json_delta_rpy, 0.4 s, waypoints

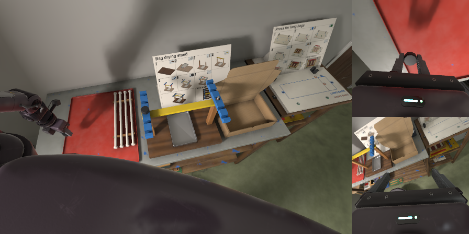R 319 -524 405, 65 42 -64, 33 -91 -26, 110. L 266 641 72, 0 0 -100, 7 -100 0, 32. Base. Head 17 60. Camera 115 20 805, 47 15 -87, 30 -96 0

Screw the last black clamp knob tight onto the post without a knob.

{"right": {"position": {"x": 0.4, "y": 0.1, "z": 0.0}}, "left": {"position": {"x": 38.7, "y": -85.8, "z": 124.9}, "rotation": {"roll": -0.3, "pitch": -0.3, "yaw": 7.2}, "grip": 0.00}, "head": {"pan": -0.1, "tilt": 0.0}}
